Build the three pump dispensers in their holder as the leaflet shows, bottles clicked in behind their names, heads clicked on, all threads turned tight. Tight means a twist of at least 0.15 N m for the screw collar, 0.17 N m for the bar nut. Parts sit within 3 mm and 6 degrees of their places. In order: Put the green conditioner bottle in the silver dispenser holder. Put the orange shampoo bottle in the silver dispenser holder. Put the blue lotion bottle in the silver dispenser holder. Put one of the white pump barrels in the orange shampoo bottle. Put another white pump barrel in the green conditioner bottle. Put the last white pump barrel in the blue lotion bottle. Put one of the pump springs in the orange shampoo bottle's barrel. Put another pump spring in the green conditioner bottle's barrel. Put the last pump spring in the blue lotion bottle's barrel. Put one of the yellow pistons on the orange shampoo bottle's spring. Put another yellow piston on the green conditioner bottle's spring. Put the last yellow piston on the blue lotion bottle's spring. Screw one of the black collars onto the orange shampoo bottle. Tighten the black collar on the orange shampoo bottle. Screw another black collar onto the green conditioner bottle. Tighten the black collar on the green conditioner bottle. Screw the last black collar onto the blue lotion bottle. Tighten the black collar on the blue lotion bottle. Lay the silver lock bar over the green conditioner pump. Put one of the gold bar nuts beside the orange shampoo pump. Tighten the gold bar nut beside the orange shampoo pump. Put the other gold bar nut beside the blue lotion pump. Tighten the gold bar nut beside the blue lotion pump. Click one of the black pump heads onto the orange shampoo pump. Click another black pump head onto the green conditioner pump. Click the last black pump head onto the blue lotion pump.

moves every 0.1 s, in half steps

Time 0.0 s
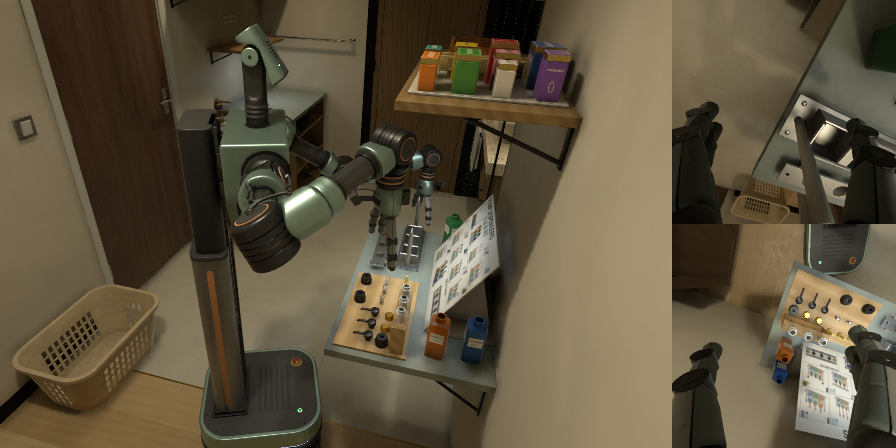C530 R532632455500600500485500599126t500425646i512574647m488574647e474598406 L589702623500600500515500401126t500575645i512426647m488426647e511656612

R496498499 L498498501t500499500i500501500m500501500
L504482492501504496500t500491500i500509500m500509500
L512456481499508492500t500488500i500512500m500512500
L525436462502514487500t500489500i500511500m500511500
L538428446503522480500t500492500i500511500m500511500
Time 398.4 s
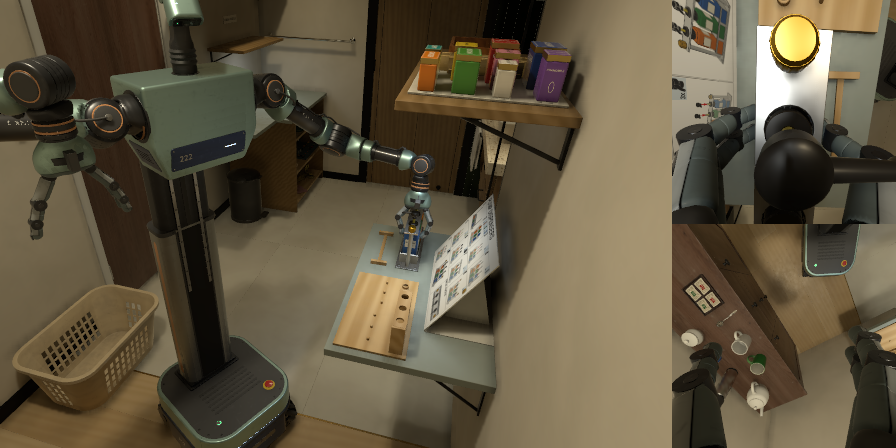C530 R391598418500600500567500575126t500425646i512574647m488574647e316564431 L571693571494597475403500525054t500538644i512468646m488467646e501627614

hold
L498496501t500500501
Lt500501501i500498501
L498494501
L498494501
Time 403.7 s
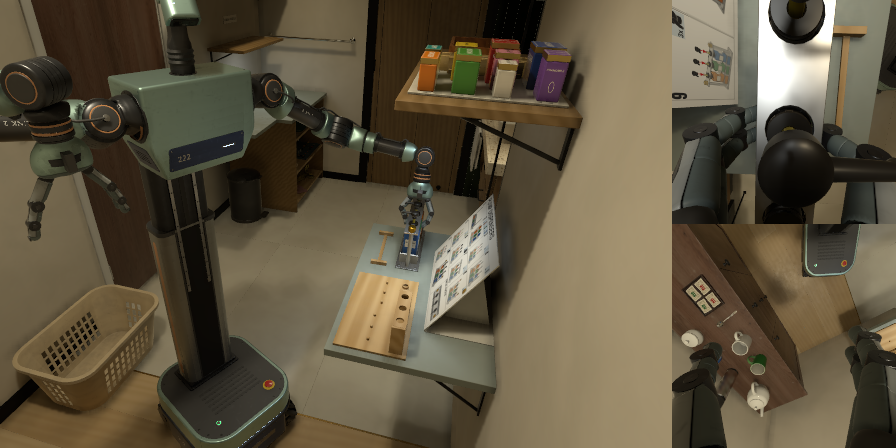C530 R390598418500600500567500574126t500425646i512574647m488574647e316564431 L576693588494597475403501525043t500533644i512473646m488473646e504622618

L496504501
L496504501
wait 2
Lt500463485i500529489m500529489
L497504503t500481495i500515496m500515496
Lt500501500i500500501m500500501
Lt500502500i500499500m500499500
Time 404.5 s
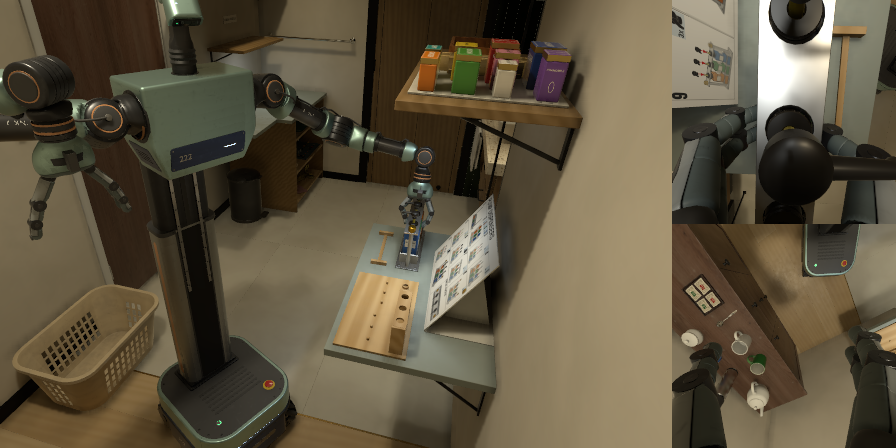C530 R391598418500600500567500574126t500425646i512574647m488574647e316564431 L576693588494597475403501525044t500534644i512473646m488473646e503621619

Lt500502500i500498500m500498500
Lt500503500i500497500m500497500
L498500501t500505501i500492500m500492500
L498498501t500504501i500492500m500492500
Lt500501501i500494500m500494500
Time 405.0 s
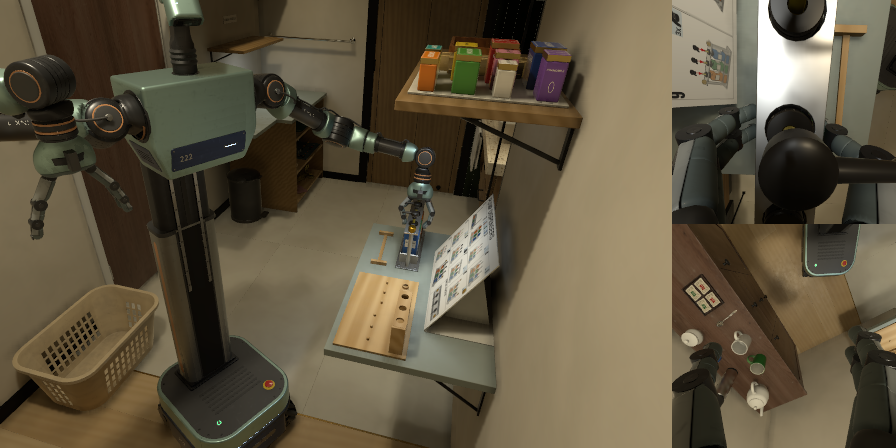C530 R391598418500600500567500575126t500425646i512574647m488574647e316564431 L576693588494597475403500525057t500540645i512465647m488465646e503622619

Lt500498500i500498500m500498500
Lt500498500
L498498501
L498496501
hold
L498494501
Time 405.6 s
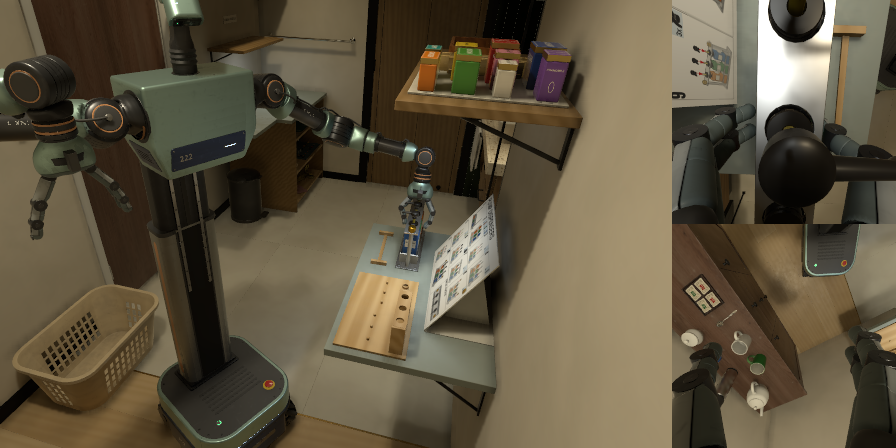C530 R391598418500600500567500575126t500425646i512574647m488574647e316564431 L576693588494597475403500525058t500538645i512463647m488463646e503621619

L498476507
L501446515
L504420522
L505406526
L505400532
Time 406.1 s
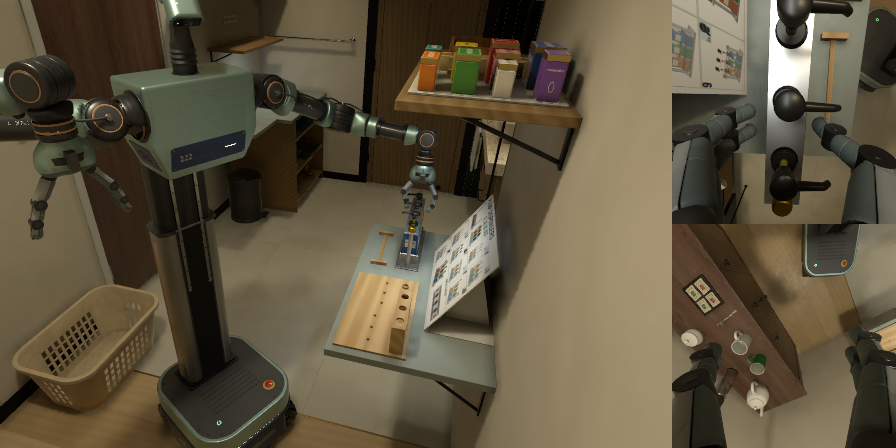C530 R391598418500600500567500575126t500425646i512574647m488574647e316564431 L577676593494597475403500525058t500538645i512463647m488463646e504612626

L508400540
L510412552
L514426565
L516446569
L513474561
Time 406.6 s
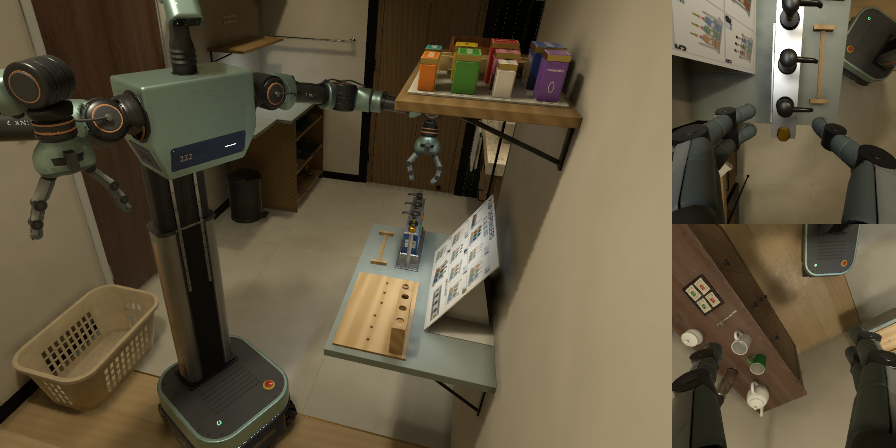C530 R391598418500600500567500574126t500425646i512574647m488574647e316564431 L581657607494597475403500525058t500538645i512463647m488463646e506594633

L509510543
L504544524
L499574504
L494588489
L491596482
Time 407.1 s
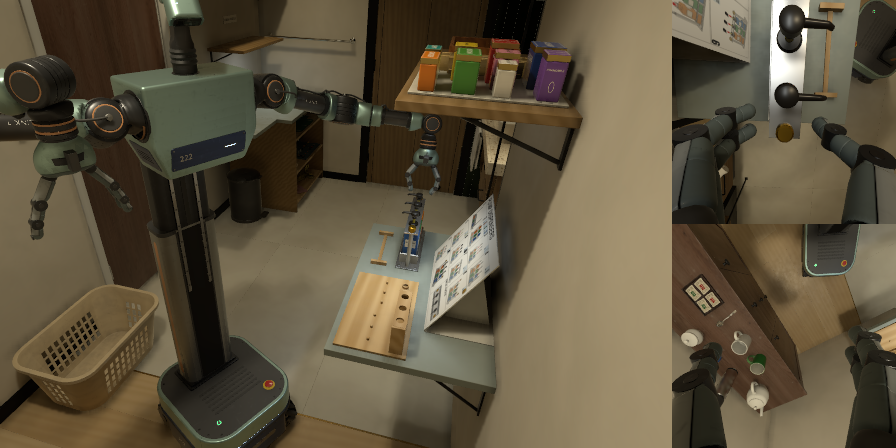C530 R391598418500600500567500574126t500425646i512574647m488574647e316564431 L582671611493596474403500525058t500538645i512463647m488463646e507605627

L492598477
L491590475
L493574479
L493548487
hold
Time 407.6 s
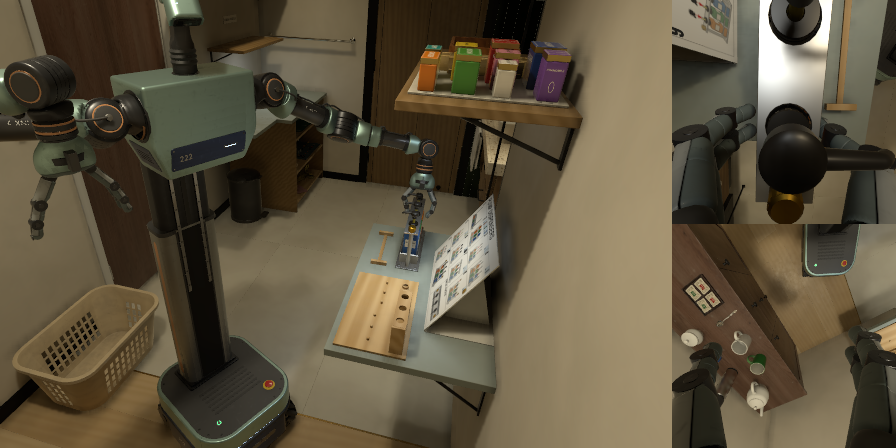C530 R391598418500600500567500575126t500425646i512574647m488574647e316564431 L580692605493597475403500525058t500538645i512463647m488463646e507617618

hold
L499496503
hold
Li500501500m500501500
Lt500495500i500505500m500505500
hold
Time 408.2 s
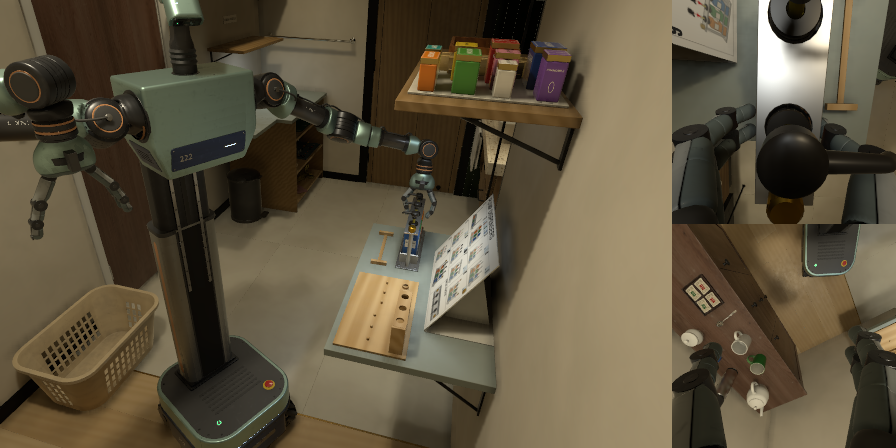C530 R391598418500600500567500575126t500425646i512574647m488574647e316564431 L580692606493597475403500525058t500538645i512463647m488464646e507617618

Li500505500m500505500
Lt500500501i500505500m500505500
Lt500501500i500505500m500505500
Li500505500m500505500
Lt500499500i500501500m500501500
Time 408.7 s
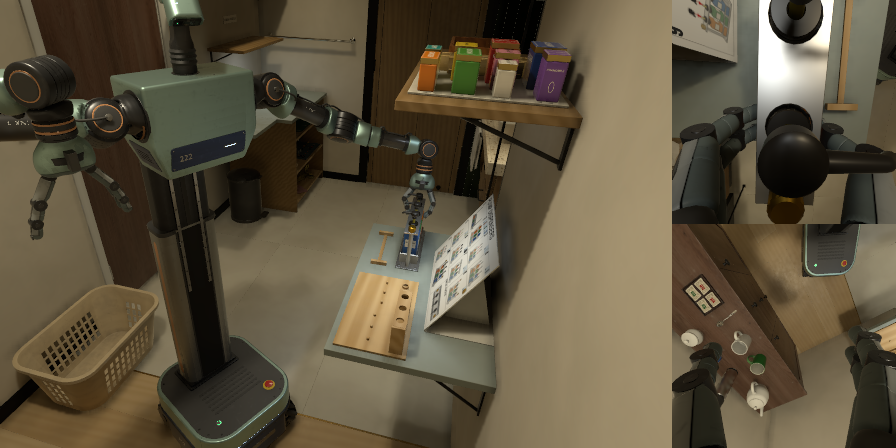C530 R391598418500600500567500574126t500425646i512574647m488574647e316564431 L581692606494597475403500525048t500536645i512471647m488470647e507617618

Lt500483496i500511497m500511497
Lt500468490i500522493m500522493
Lt500460483i500530489m500530489
L498504501t500462484
L498518501t500462483i500531488m500532488
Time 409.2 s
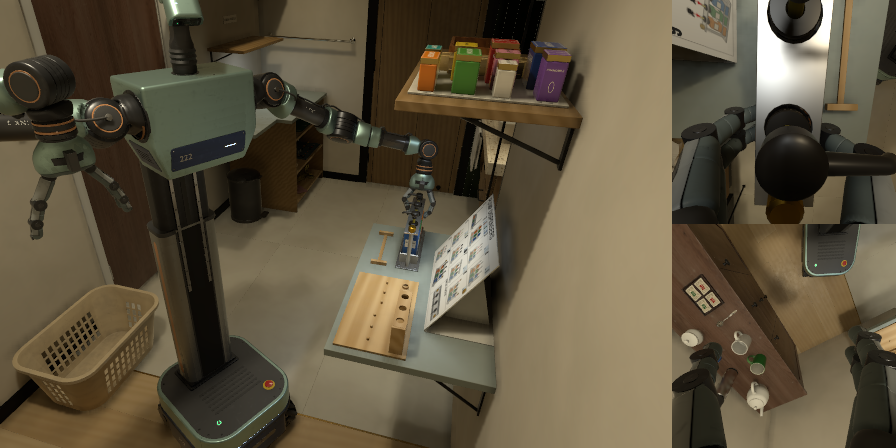C530 R391598418500600500567500575126t500425646i512574647m488574647e316564431 L580692606494597475403500525043t500532645i512472646m488471646e507617618

L498530501
L498542501m500531489
L498546501
L498546501
hold
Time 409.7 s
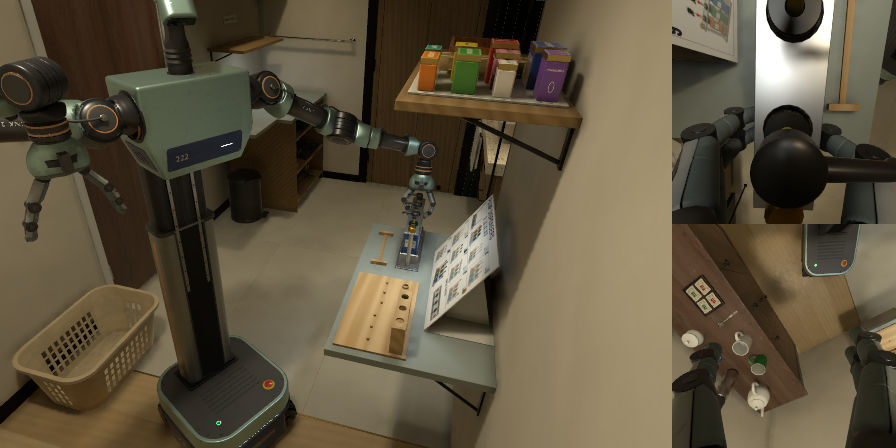C530 R389598417501600500567499575126t500425646i512574647m488574647e316564431 L580693605495597475403502525043t500532644i512472645m488472646e509618614

hold
L498538501i500529490m500530490
L498526501
L498516501
L498506501
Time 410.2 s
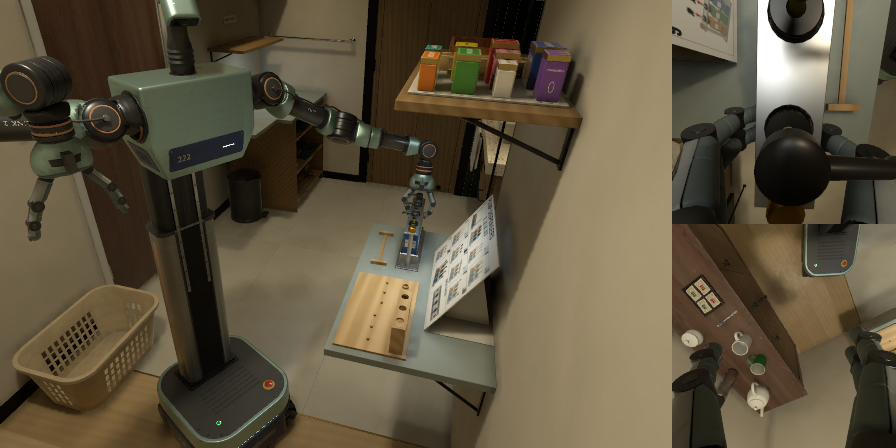C530 R390598418500600500567500575126t500425646i512574647m488574647e316564431 L581693605494597475403500525043t500532644i512473645m488472646e508618616

L498502501
hold
hold
Lt500463485i500528490m500528490
Lt500481496i500514497m500514497
Lt500501500i500501500m500501500
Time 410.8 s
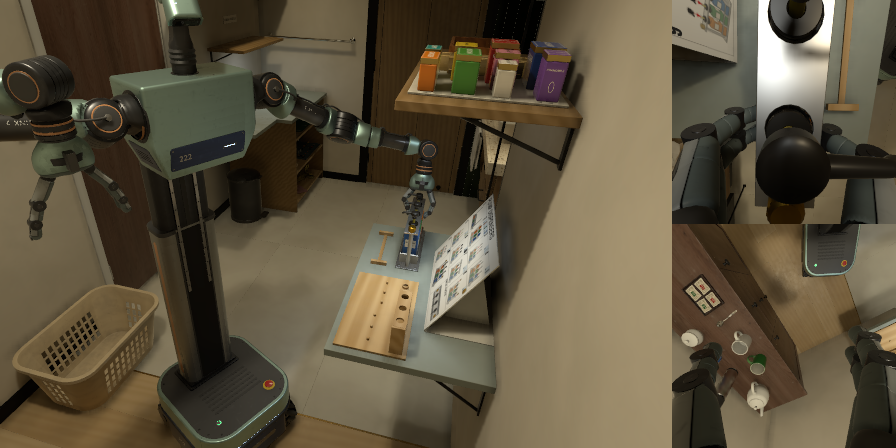C530 R390598418500600500567500574126t500425646i512574647m488574647e316564431 L581693605494597475403500525043t500533644i512473646m488472646e507617618

Lt500502500i500499500m500499500
Lt500502500i500497500m500497500
Lt500502500i500496500m500496500
Lt500503500i500496500m500496500
hold
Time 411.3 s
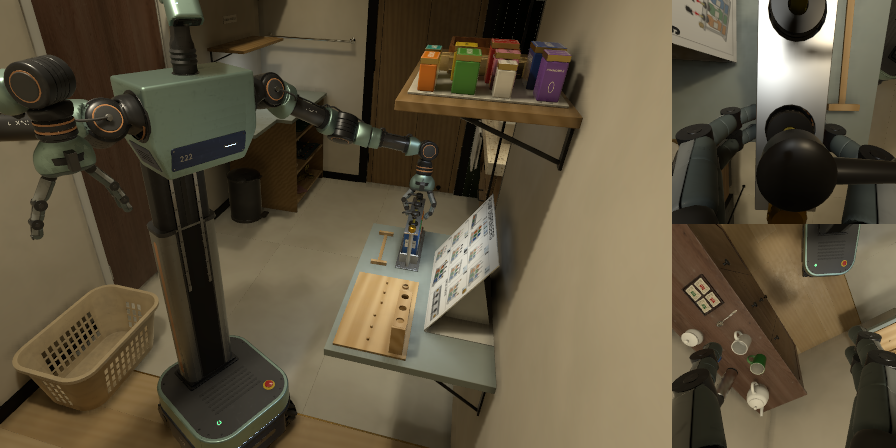C530 R391598418500600500567500574126t500425646i512574647m488574647e316564431 L581693605494597475403500525054t500538644i512468646m488467646e507618617

Lt500501500i500496500m500496500
Lt500500501i500496501
hold
L498496501m500498501
Li500499500
hold
L496496501
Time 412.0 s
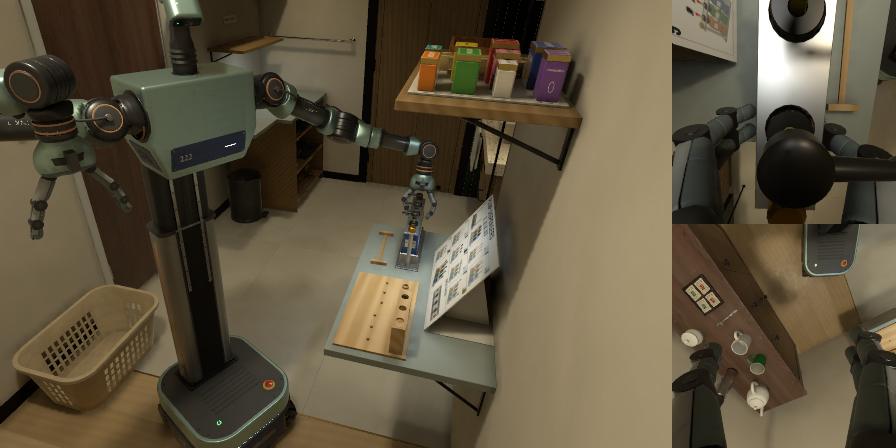C530 R391598418500600500567500575126t500425646i512574647m488574647e316564431 L581693605493597475403500525058t500538645i512464647m488463647e507618617

L498476505
L500448513
L503422520
L502410525
L505404526
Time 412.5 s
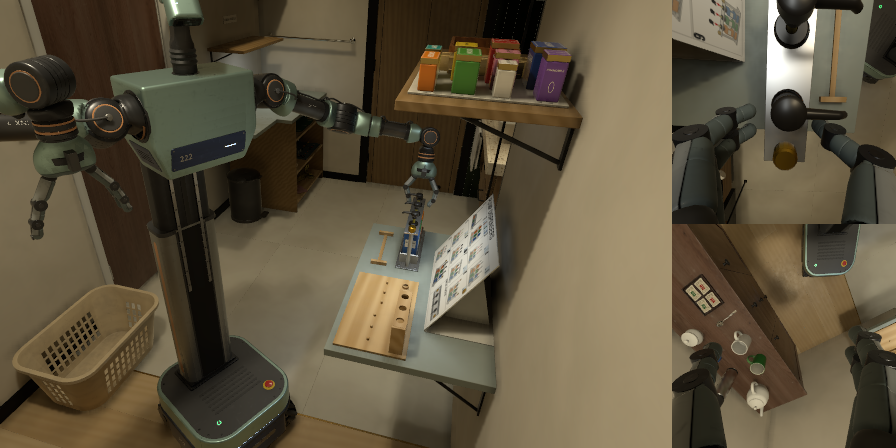C530 R391598418500600500567500575126t500425646i512574647m488574647e316564431 L581679609494597475403500525058t500538645i512463647m488463647e506610625

L505402526
L504410522
L502430518
L500454513
L499478504
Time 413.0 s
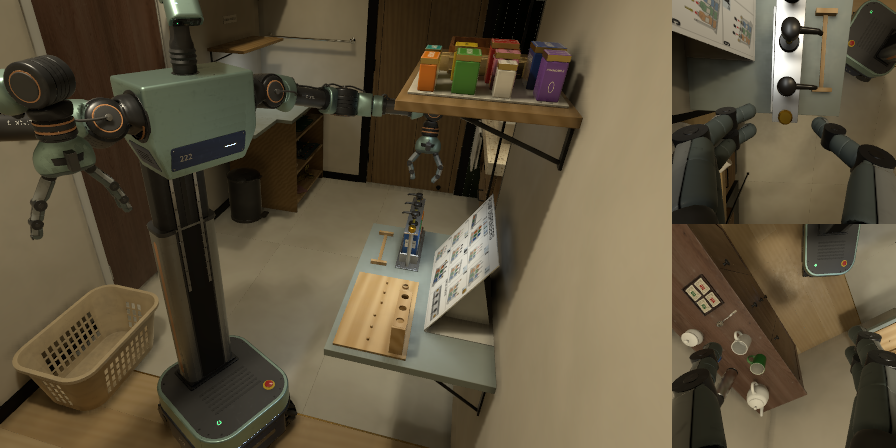C530 R391598418500600500567500575126t500425646i512574647m488574647e316564431 L583660614494597475403500525058t500538645i512463647m488463647e507598630

L497494503
hold
hold
hold
hold
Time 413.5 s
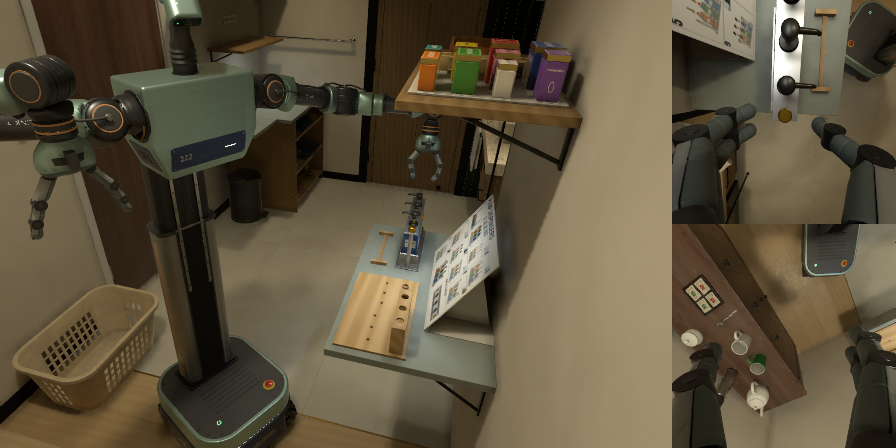C530 R391598418500600500567500574126t500425646i512574647m488574647e316564431 L583659614494597475403500525058t500538645i512463647m488463647e507598630

hold
hold
hold
hold
hold
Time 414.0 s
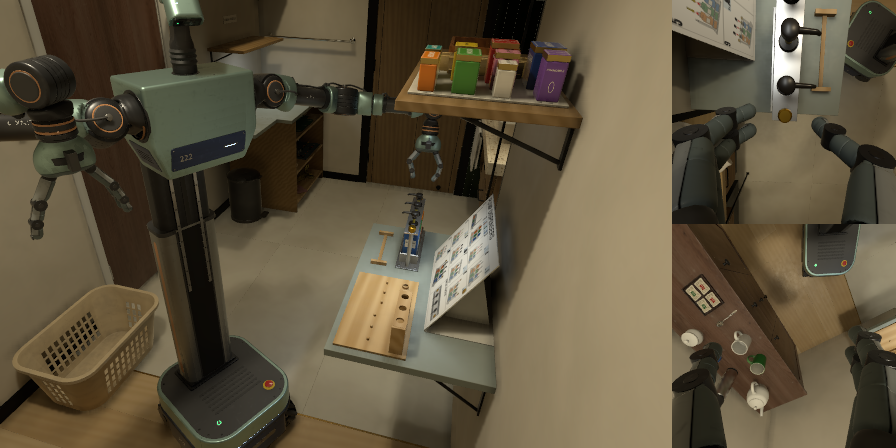C530 R391598418500600500567500575126t500425646i512574647m488574647e316564431 L583659614493597475403500525058t500538645i512463647m488463647e507598630

done
